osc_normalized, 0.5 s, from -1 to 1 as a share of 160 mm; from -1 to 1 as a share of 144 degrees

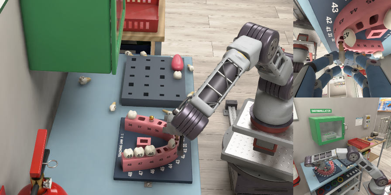R 811 -224 110, -65 -33 -68, 38 -92 8, 11, tips 18 -14 147, 18 14 147, -18 10 145, -18 -10 145. Base. Camera 1925 143 1100, -73 -32 -60, -41 91 3

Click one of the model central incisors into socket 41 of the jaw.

[0.002, 0.000, -0.077, 0.000, 0.000, 0.000, 1.00, 0.000, 0.000, 0.000, 0.000, 0.000, 0.000, 0.000, 0.000, 0.000, 0.000, 0.000, 0.000, 0.000, 0.000, 0.000]
